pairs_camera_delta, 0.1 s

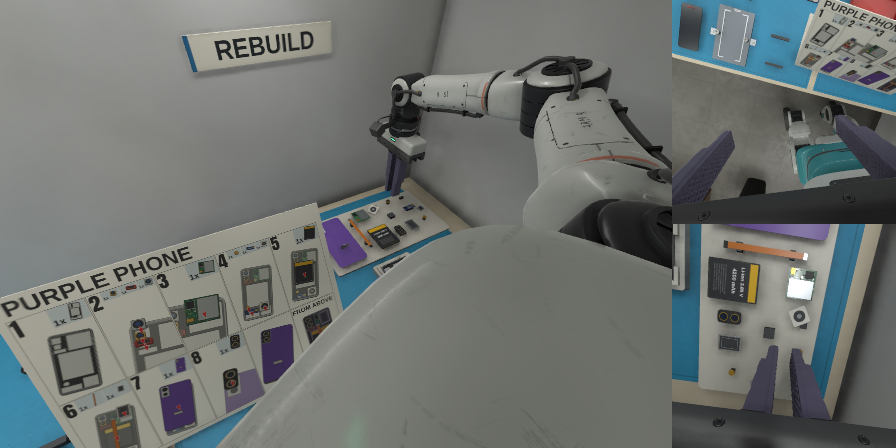R 155 -97 787, 0 72 69, -47 -61 64, 16. L -312 77 -4, 0 72 69, 63 -54 56, 128. Base. Head -51 44. Camera 562, 0 -72 -69

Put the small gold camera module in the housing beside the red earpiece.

R: position x=+3 y=-17 z=+20 rotation rx=+0.6 ry=+0.2 rz=-0.2 | L: position x=+0 y=+0 z=+0 rotation rx=+0.0 ry=+0.0 rz=-0.1 | base forward=+0 left=+0 turn_left=+0.0
